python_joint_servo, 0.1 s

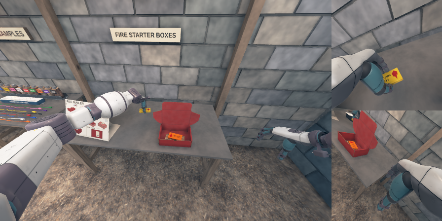R joints 33 99 -46 117 86 -27 0, 515 -510 1041, 6 -1 -100, 92 38 5, 96, tips 22 1 156, 30 115 154, 6 120 154. L joints 74 38 -75 69 47 -52 56, 901 275 937, 5 -13 -99, -97 -24 -1, 43, tips 21 -24 153, 30 -87 155, 6 -87 154. Torso joints 561. Base. Camera 124 9 1553, 78 7 -62, 10 -100 0
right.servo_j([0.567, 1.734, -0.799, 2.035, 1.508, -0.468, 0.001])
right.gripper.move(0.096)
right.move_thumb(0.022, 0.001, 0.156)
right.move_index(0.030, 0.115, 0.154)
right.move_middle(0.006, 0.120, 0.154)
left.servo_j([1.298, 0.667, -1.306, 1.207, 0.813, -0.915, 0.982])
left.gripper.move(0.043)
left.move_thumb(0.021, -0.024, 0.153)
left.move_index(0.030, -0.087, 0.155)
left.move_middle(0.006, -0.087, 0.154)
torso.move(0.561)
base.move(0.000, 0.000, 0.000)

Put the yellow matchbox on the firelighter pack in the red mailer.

right.servo_j([0.608, 1.605, -0.721, 1.989, 1.675, -0.593, -0.369])
right.gripper.move(0.086)
right.move_thumb(0.021, 0.002, 0.153)
right.move_index(0.030, 0.105, 0.154)
right.move_middle(0.006, 0.109, 0.154)
left.servo_j([1.286, 0.812, -1.321, 1.414, 0.884, -0.904, 0.919])
left.gripper.move(0.028)
left.move_thumb(0.022, -0.037, 0.151)
left.move_index(0.029, -0.079, 0.154)
left.move_middle(0.006, -0.083, 0.153)
